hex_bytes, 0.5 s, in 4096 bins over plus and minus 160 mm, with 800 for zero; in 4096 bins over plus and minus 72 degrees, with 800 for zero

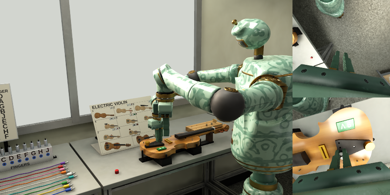R 52 588 1460, 0 100 -1, -88 0 -48, 10. L 63 370 991, 1 100 0, -12 0 -99, 13. Base. Camera 684, -1 23 97, 100 3 0

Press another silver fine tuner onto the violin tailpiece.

8037FC7F98037FE800C66800800800800800800E1B800800800
